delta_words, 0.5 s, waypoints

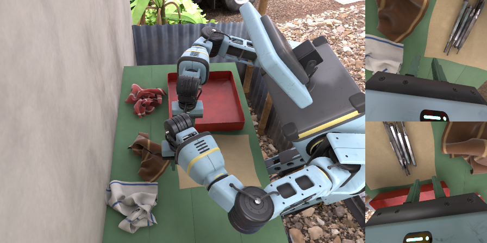R 16 871 775, -1 100 -1, -100 -1 -6, 30. L -11 878 598, 0 100 0, 100 0 5, 30. Base. Camera 974, 0 73 68, 100 0 0

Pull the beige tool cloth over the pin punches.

R right 1 tipaway 0 open 1 L right 0 tipaway 0 B476500501
